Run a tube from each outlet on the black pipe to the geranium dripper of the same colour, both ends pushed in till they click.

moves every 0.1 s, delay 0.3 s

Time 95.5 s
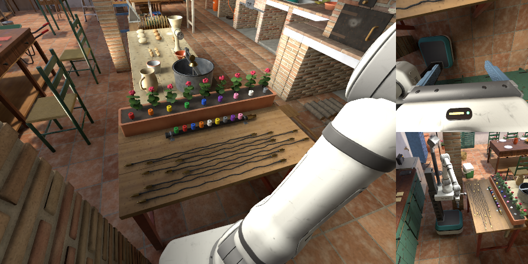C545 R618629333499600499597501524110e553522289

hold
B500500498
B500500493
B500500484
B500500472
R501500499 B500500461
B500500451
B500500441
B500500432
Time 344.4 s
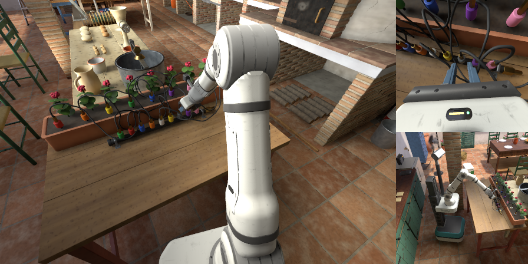C545 R483636421458581542571500570027e519533326

R508468443495508496500
R502469442495508497500
R500472444496508497500
R498474448496507497500
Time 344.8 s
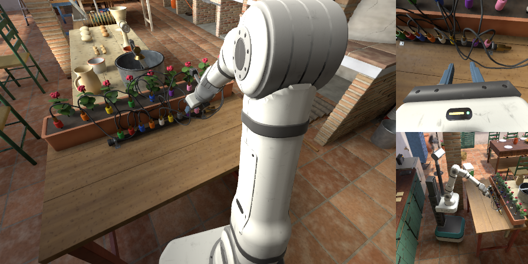C545 R492621400466585542578500562043e524522303

R498479457497505498500
R499485470
R499492483
R499496493
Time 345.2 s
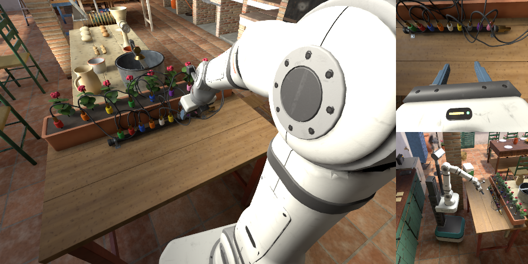C545 R492609378474588540584500554060e527517277

hold
hold
hold
hold
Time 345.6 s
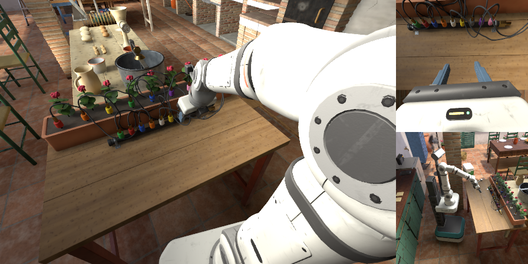C545 R492606371475588540585500553060e530517266

hold
hold
hold
hold
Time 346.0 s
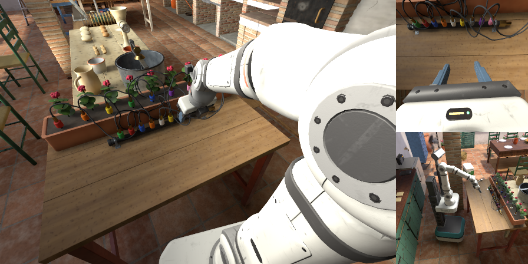C545 R492606371475588540585500553060e530517267

hold
hold
hold
hold
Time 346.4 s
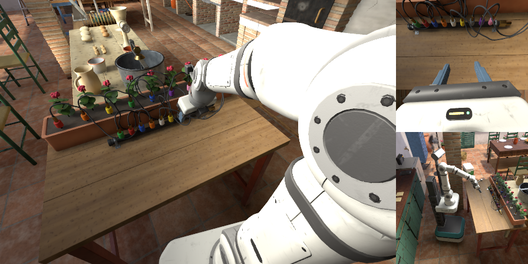C545 R492606371475588540585500553060e530517267

done
